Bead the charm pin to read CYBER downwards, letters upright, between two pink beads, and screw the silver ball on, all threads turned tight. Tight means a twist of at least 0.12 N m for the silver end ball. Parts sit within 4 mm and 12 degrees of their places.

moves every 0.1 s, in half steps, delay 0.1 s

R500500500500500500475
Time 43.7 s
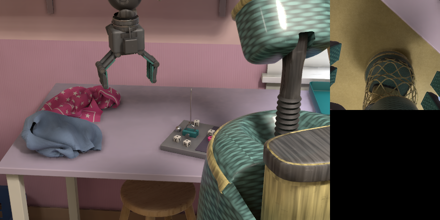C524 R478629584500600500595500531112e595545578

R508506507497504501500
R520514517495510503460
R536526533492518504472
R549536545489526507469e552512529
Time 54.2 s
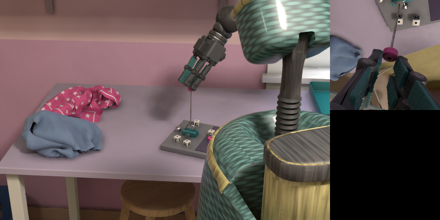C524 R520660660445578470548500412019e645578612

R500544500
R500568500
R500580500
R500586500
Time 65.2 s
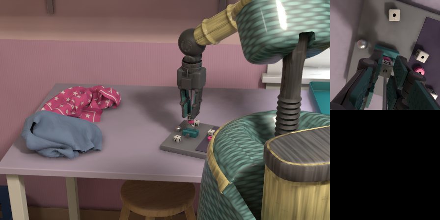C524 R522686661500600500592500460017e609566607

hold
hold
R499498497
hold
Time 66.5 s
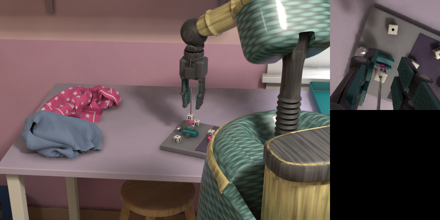C524 R524680669500600500596500471030e614568610

R512558540500476500500
R507550519502484501500
R501534509502492501500e501520515
R500516500e503512509
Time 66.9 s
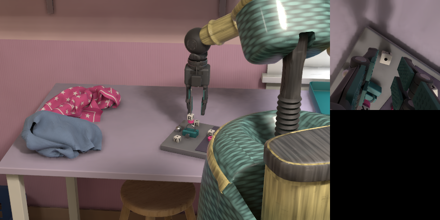C524 R527692678500600499599500488030e614578617

hold
hold
hold
hold
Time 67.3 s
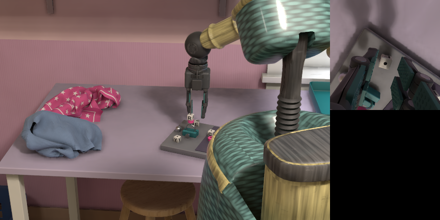C524 R527694679500600500599500489030e615579618

R500510500
R500520500501500498500
R500528500
R500530500
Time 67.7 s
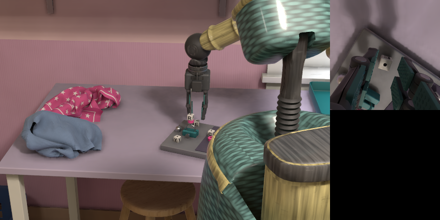C524 R528696679501600500599499489030e614580619

R501524498
R501518498
hold
R500502500
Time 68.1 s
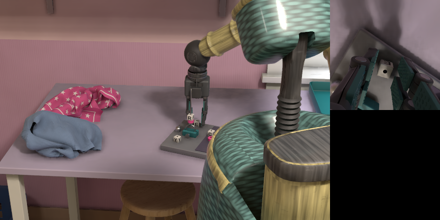C524 R528701678501600500599499489030e612581620

R500500500500500500482
hold
hold
hold
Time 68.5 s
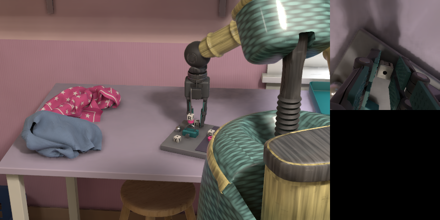C524 R528702679501600500599499489017e612582620

R500498500
R500498500500500500492
hold
hold
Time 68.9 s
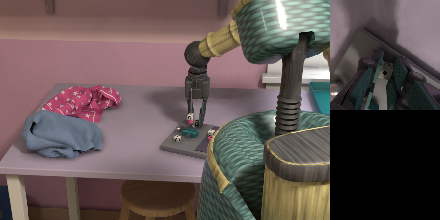C524 R528702679501600500599499489017e612582620

R500480500500502500500
R500456500e510484489
R499426497503508499500e514470477
R501408498504514499500e509456465
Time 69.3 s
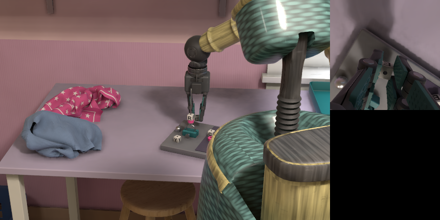C524 R528695679501600500599499488017e613580619

R499396497504518499500e505448458
R496396492504520499500e502448454
R493398481505522497500e498446449
R488404465505522497500e495446444
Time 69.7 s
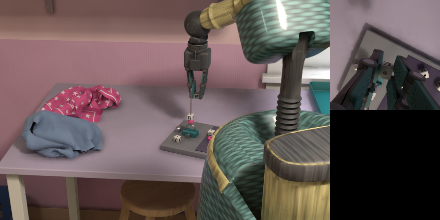C524 R527673678501600504597500474017e615569610

R483422448505518497500e493446443
R480444439504514499500e492452447
R484468446503510499500e494466460
R488486460500506500500
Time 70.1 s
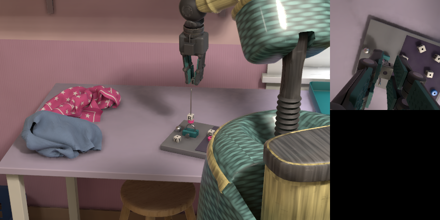C524 R523657665503600508592500461017e613556596

R494498479
R497500495
hold
hold
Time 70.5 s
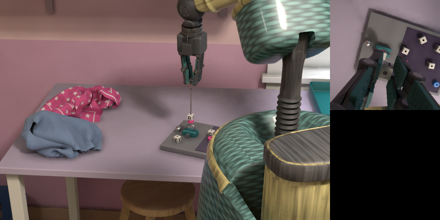C524 R523657663503600507592500460017e613555595

hold
R497502495
R496504492
R494506492
R494506492
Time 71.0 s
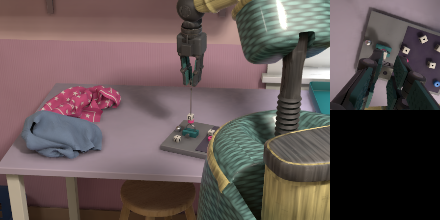C524 R522657662503600507592500460017e612555595

R496508494
R499510497
R500510500
R500510500
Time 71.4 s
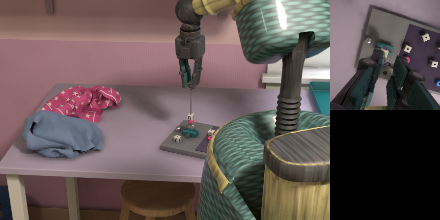C524 R521660661503600507592500460017e611555595

R500510500
hold
R500502500
hold
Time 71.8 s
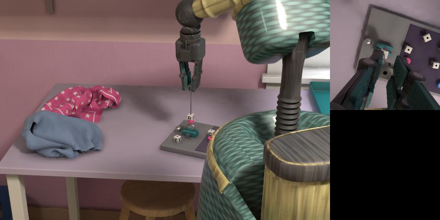C524 R521661661503600507592500460017e611555595

hold
R500514500
R500530500
R498550499e491514516
R500562500e489518522
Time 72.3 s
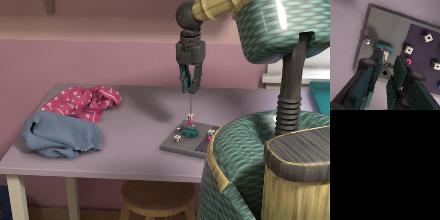C524 R521664661503600507592500460017e610556596

R500568500e484518522
R500562500e483516520
R500548500e487514515
R500530500e493510510
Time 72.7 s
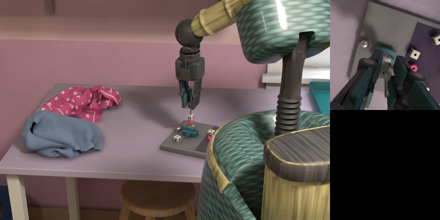C524 R521680661503600507592500460017e606561601

R500514500e498506506
R500504500
hold
hold
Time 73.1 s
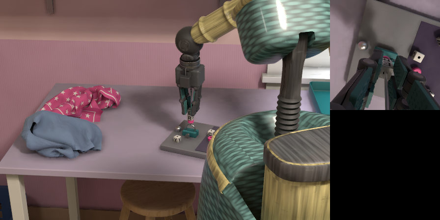C524 R521682661503600507592500460017e606561602

R500500500500500500513
hold
hold
hold
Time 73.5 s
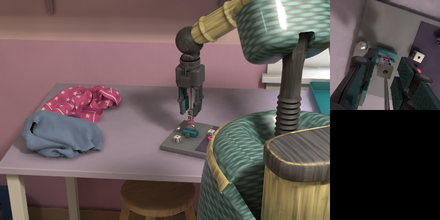C524 R521683661503600507592500460030e606561602

hold
hold
R500478500
R500452500500498500500
R501422498500488500500e531484483
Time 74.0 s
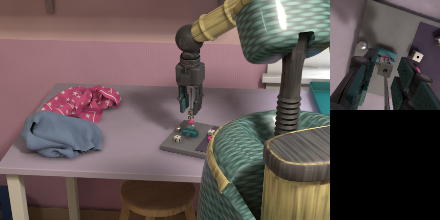C524 R522678661503600507592500461030e607560600

R505404497498476499500e547488486
R518408502496472499500e556492491
R534428507496472499500
R552472508496470501500
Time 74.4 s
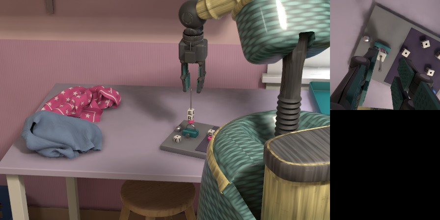C524 R524660661502600506597499476030e616558598

R566514511496468501500
R572550513496466499500e571536527
R567570513496464499500
R560582511496462499500
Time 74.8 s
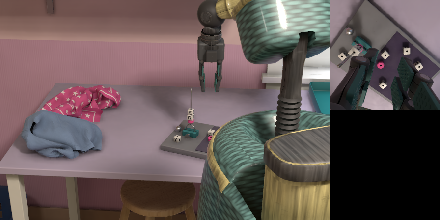C524 R540667664501600503600499505030e634565603

R554588509496464499500e549550537
R544590506496466501500e541552536
R536588505496472501500e529548533
R522568503498482499500e515534526
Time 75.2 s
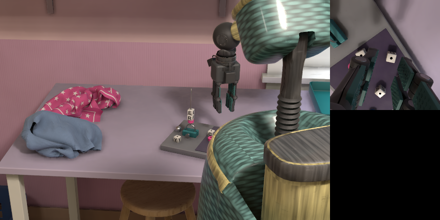C524 R549685665500600500596500528030e642573609

R510544501501490498500e503520516
R503522499
R501506498500500500500
hold
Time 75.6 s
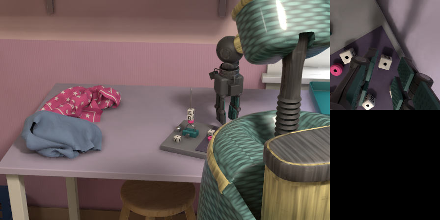C524 R552693666500600500594499534030e643578613

hold
R498508499500502500500
R500520500
R500528500500502500500
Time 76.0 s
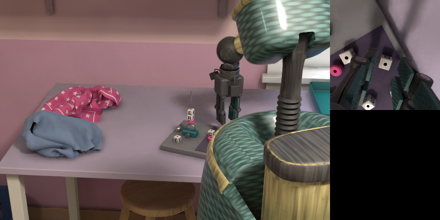C524 R552695666500600500594500533030e643579613

R500528500
R500524500
R500516500
R500508500
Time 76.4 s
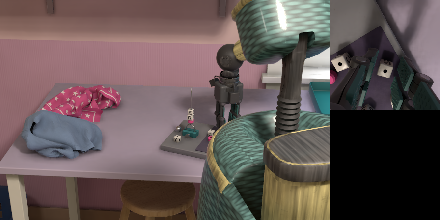C524 R552700666500600500594500533030e641580615

hold
hold
R500498500500500500482
hold
hold
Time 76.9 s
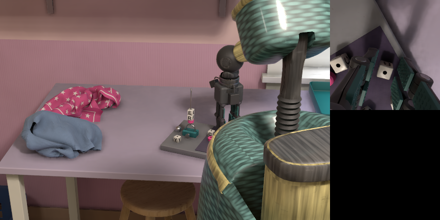C524 R552701666500600500594500533029e641580615

hold
hold
R500500500500500500493
hold
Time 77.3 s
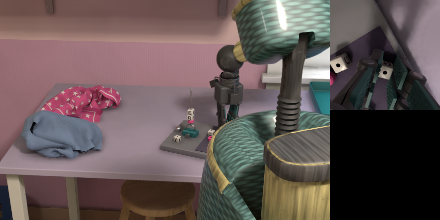C524 R552701666500600500594500533017e641580615

hold
R498478499e508496494
R498454499500504500500e511484485
R492426498500518500500e504468474
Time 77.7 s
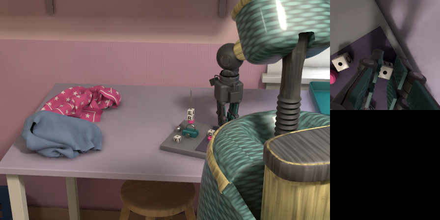C524 R552698666500600500595500533017e642580615

R484412497500532500500e492458466
R474410496500536500500e479454466
R466418495500538500500e470456469
R458426495500538500500e460460474
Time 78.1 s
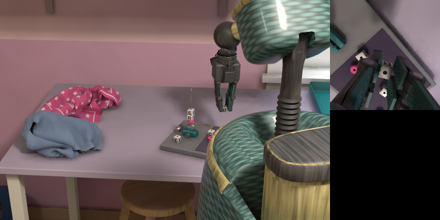C524 R548679665500600500599500510017e641572608

R451430495500538500500e454464475
R447434495500538500500e447466476
R441438494500538500500e442468477
R435444494500536500500e437470480
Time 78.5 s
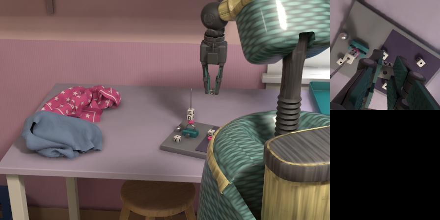C524 R537664664500600500598500481017e631563602

R432452495500532500500e436476484
R445474495500522500500
R461494496500512500500
R482502498
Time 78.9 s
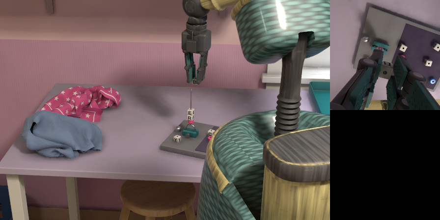C524 R524656663501600500592499461017e618558598

hold
R500500500499500502500
hold
R498500499
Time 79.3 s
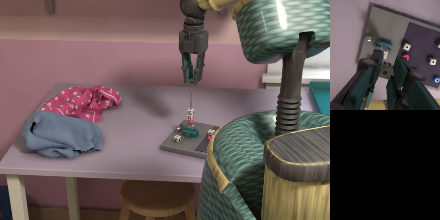C524 R523657663500600500592500460017e616558598

R497502495
R496504492
R494506492
R494506492
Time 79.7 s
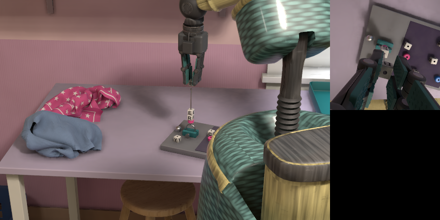C524 R522657662500600500592500460017e616558598

R496508492
R499508496
R500510500
R500512500
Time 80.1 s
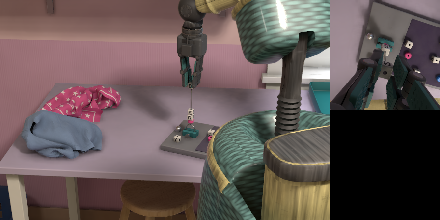C524 R522659661500600500592500460017e615558598

R498512499
hold
hold
hold
R500518500
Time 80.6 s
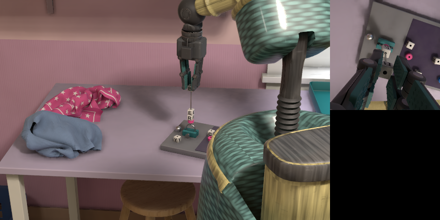C524 R521661661500600500592500460017e614558599

R500538500e496512513
R500558500e493518521
R502568501e489520522
R500558500e488516517
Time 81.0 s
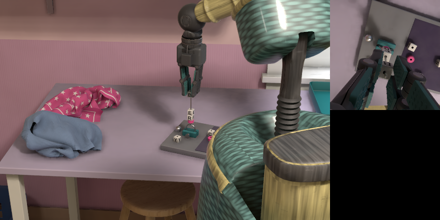C524 R522670661500600500592500460017e612562603

R498538499e492512512
R501518498e496506505
Re499502502
hold
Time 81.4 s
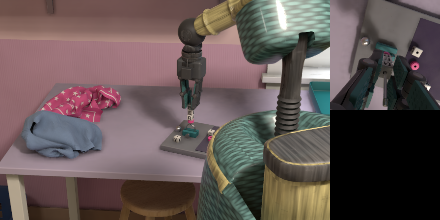C524 R522678661500600500592500460017e611563604

hold
R498500499500500500513
hold
hold
